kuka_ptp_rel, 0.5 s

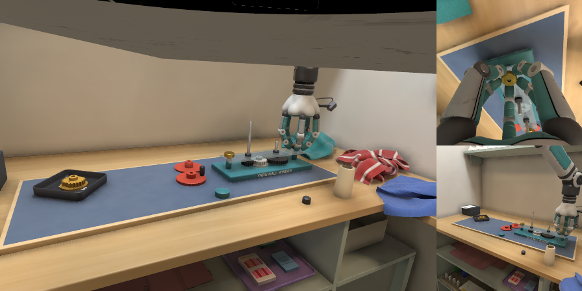R joints 10 74 52 0 54 -142, 752 -121 78, 0 0 -100, -67 74 0, 25, tips 0 -20 147, 20 -6 147, 12 17 147, -12 16 148, -21 -7 147. Torso joints 861. Camera -28 181 289, 96 -8 -27, -7 -100 5

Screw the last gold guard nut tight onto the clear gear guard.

PTP_REL {A1 -0.03, A2 0.02, A3 -0.08, A4 -0.18, A5 0.04, A6 54.70}
GRIP(6.2)
SET_thumb({thumb_x 0.0, thumb_y 7.7, thumb_z -4.9})
SET_index({index_x -10.8, index_y 3.8, index_z -6.9})
SET_middle({middle_x -6.7, middle_y -9.2, middle_z -6.9})
SET_ring({ring_x 6.9, ring_y -9.5, ring_z -7.4})
SET_little({little_x 10.9, little_y 3.6, little_z -6.8})
